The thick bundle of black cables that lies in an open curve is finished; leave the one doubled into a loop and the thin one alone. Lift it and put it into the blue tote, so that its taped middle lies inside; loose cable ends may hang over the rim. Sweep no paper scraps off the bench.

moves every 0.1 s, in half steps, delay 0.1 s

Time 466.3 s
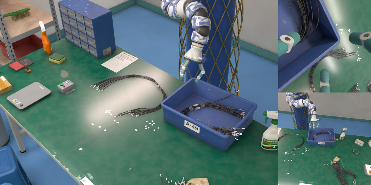C539 R543778626468585458406474521085t500449647i544525646m457525647e535729713

R499488504498502502500e609560532
R490498519502504502500e605550531
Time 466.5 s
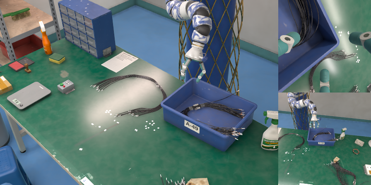C539 R543777625468584457406475521085t500449647i544525646m457525647e543734715

R492502519e574530521
R494502513e539514511
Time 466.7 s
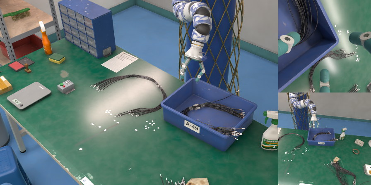C539 R542778627467585458406474522085t500449647i544525646m457525647e551738718

hold
hold
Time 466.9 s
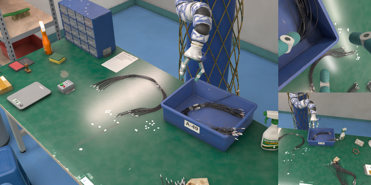C539 R542778628467585459406474522085t500449647i544525646m457525647e553738718

R502498502502500500500
hold
hold
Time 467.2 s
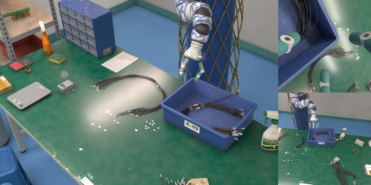C539 R542778628466585459406474522085t500449647i544525646m457525647e553738718

R502500500500500500500
hold
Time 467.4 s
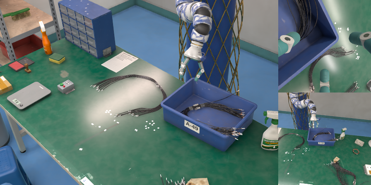C539 R542778628467585460406474522085t500449647i544525646m457525647e553738718

hold
hold
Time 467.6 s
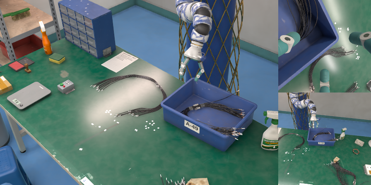C539 R542778628467585459406474522085t500449647i544525646m457525647e553738718

hold
hold
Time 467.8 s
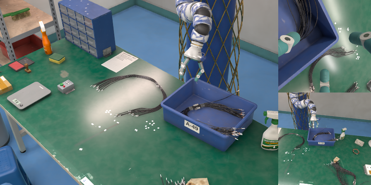C539 R542778628467585459406474522085t500449647i544525646m457525647e553738718

hold
hold
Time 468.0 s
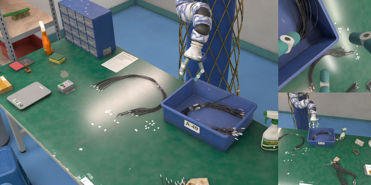C539 R542778628467585459406474522085t500449647i544525646m457525647e553738718

done
